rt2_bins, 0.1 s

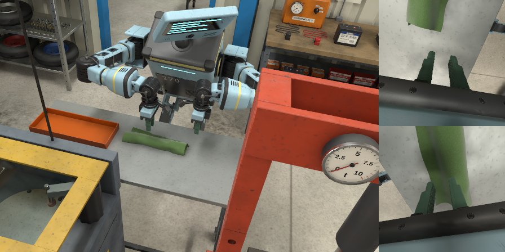R 444 -42 82, -1 0 -100, 100 0 -1, 26. L 415 169 105, 0 -1 -100, -100 1 0, 26. Base. Camera 1513 352 1072, -74 -15 -65, -26 96 8

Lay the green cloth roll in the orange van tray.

0 133 135 128 128 128 128 194 130 136 132 128 128 128 195 128 128 128
